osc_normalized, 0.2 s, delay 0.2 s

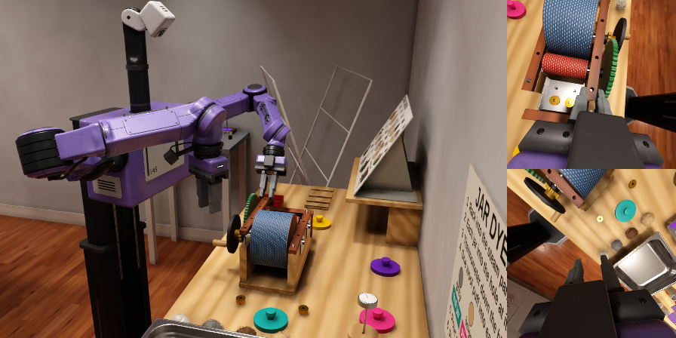R 430 -232 271, 0 1 -100, 91 -41 0, 34. L 420 116 168, 11 -62 -78, -98 -18 0, 19. Base. Camera 960 -1078 695, -42 85 -32, 90 44 0

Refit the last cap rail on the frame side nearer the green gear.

[0.000, 0.000, 0.000, 0.000, 0.000, 0.000, 0.27, 0.003, 0.002, -0.027, -0.004, -0.004, -0.007, 1.00, 0.000, 0.000, 0.000]
